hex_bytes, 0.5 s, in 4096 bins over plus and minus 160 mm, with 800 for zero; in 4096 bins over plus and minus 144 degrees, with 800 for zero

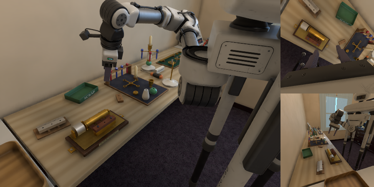R -116 278 582, -20 95 25, -15 -28 95, 58. Base. Camera 1348, 2 54 84, 100 -5 0

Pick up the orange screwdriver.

4C1C769A07BE8409EE797800800800
